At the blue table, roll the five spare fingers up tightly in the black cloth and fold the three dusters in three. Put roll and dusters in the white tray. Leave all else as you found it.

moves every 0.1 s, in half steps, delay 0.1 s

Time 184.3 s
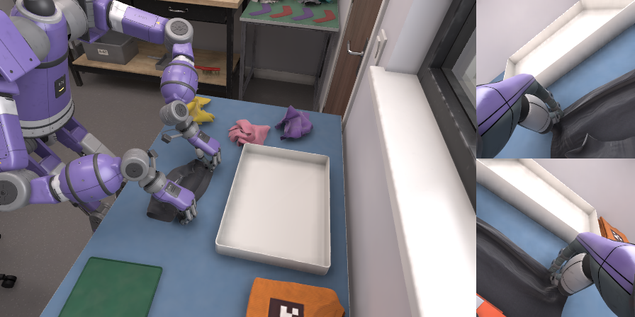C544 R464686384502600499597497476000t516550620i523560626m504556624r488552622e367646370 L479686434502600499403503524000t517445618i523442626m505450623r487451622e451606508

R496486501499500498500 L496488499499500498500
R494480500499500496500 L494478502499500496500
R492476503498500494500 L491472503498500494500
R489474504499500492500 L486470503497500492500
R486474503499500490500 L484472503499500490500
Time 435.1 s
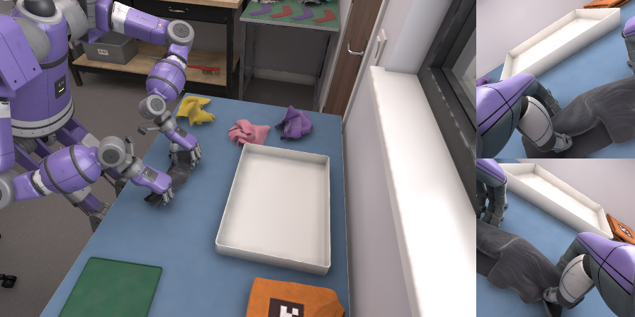C544 R446686401504600508597498476013t516522625i518551625m504549625r487548622e351651375 L459685436501599489403503524038t518487625i522434626m504435626r487437621e450610516

hold
hold
hold
R500506500
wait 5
Lt498478496i499513496
L500500500t498480497i499512497m500506498
L498502501t498481497i499511497
L496502501t498483498i499507498m500503499r500498500
L496502501t497486499i500502499m500499499r500495500
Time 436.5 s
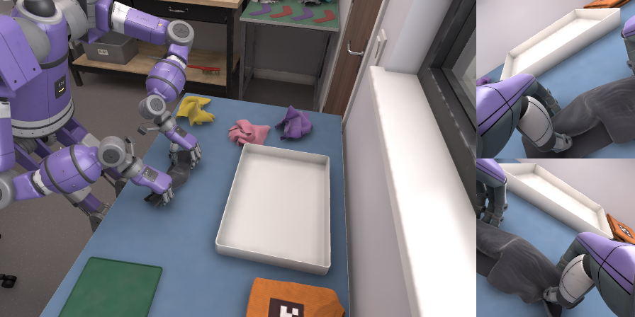C544 R447686401504600508597498476012t516522625i517550625m504549625r487548622e351651375 L459685436501599489403503524038t518487625i521433626m504435626r487437621e450610516

L496502501t497495499i500492499m500490499r501489500
Lt497498500i500490499m500489499r501488500
L498500501i500492499m500490499r500490500
L498500501501500502500t499500500m500496500
Li500499500
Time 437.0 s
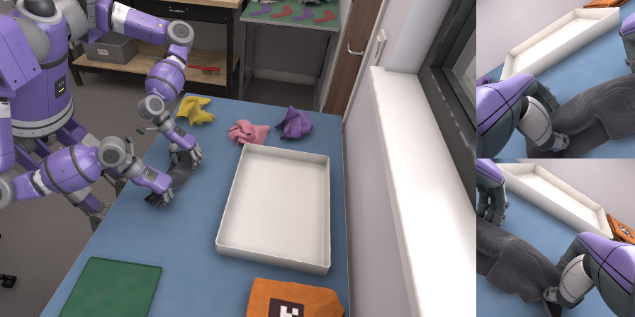C544 R447686401504600508597498476012t516522625i517550625m504549625r487548622e351651375 L458686436501599489403503523048t515484625i521422625m504421625r488423621e450611516

Li500501500m500501500
hold
L500500500501500502500
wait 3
L500502500
L499504498
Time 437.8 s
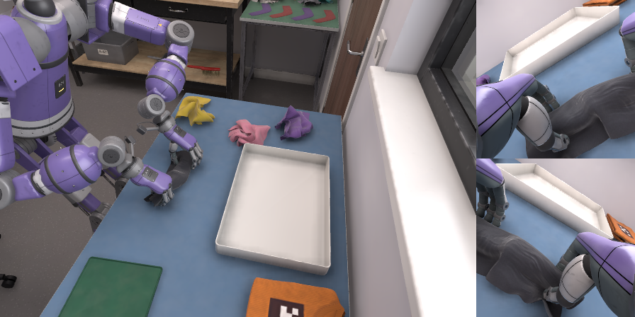C544 R447686401504600508597498476012t516522625i517550625m504549625r487548622e351651375 L458686436499599490403502524047t515484624i521422625m504422625r487421621e450610516

hold
L500504500
L502506499
hold
Lt501500500
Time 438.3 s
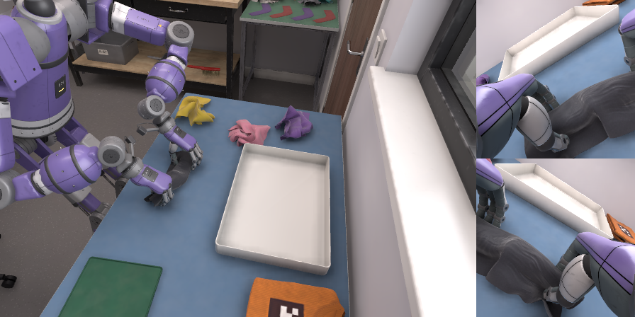C544 R447686401504600508597498476012t516522625i517550625m504549625r487548622e351651375 L458686436499599490403501524047t514484624i521422625m504422625r487421621e450611516

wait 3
Lt501495500i500505500m500505500r500505500
hold
Li500505500m500505500r500505500
Lt500495500i500505500m500505500r500505500
Li500505500m500505500r500505500
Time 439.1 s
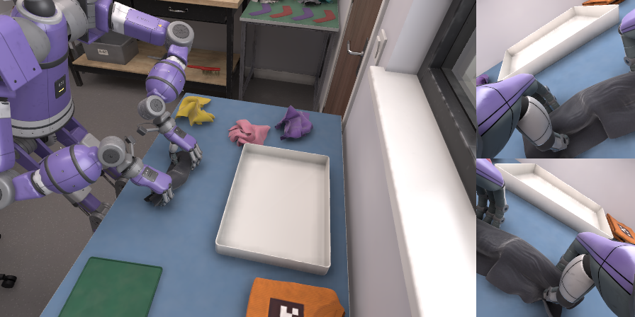C544 R447686401504600508597498476012t516522625i517550625m504549625r487548622e351651375 L458686436499599490403501524043t515484624i521425625m504426625r487427621e450611516

Lt500499500i500506500m500505500r500505500
Li500506500m500506500r500505500
Li500507500m500506500r500505500
L498504501i500508499m500506499r500505500
Lt500498500i500509499m500507499r500506500
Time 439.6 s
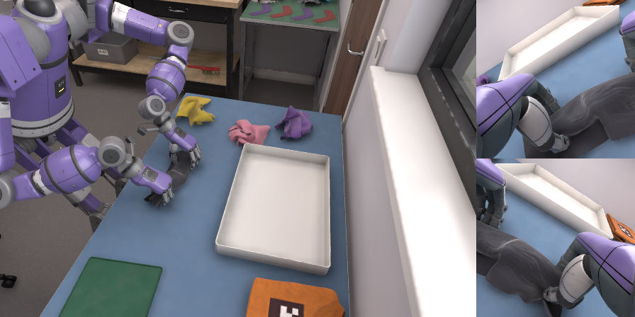C544 R447686401504600508597498476012t516522625i517550625m504549625r487548622e351651375 L458686436499599490403502523041t515486625i521430626m504431626r487433622e450611516

Li500504499m500507499r500506500
Lm501507499r500506499
Lm501507499r500507499
Lt500496500m500507499r501507499
Lm500507499r501502499
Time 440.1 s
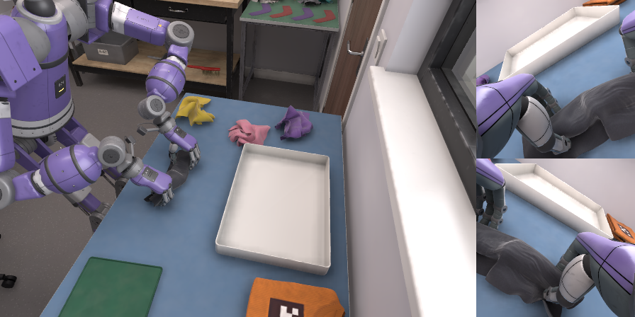C544 R447686401504600508597498476012t516522625i517550625m504549625r487548622e351651375 L458686436499599490403502523040t516489625i521432626m504435626r487439623e450611516

Lm500508499
Lt499493499i500503499m500504498r500503499
Lt500486498i499506498m501506497r500502499
Lt500479497i499510497m501508496r500503499
Lt500477497i499511498
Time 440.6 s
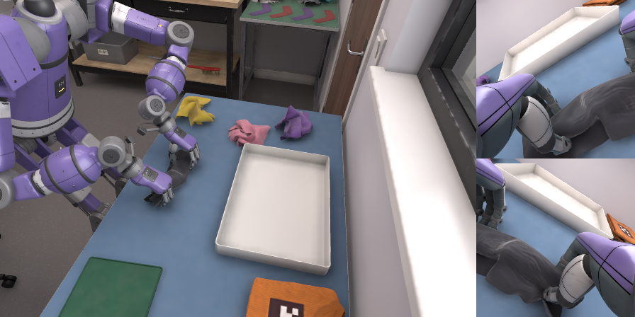C544 R447686401504600508597498476012t516522625i517550625m504549625r487548622e351651375 L458686436499599490403502524039t516489624i521434625m504436626r487439622e450611516

hold
Lm500509497
Lt500477497i500511497
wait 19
R498504501 L498504501
R500502500 L498502501
R500500500 L498498501
R500494500 L498494501t500476497
R502490499 L500490500t500479497i500509497
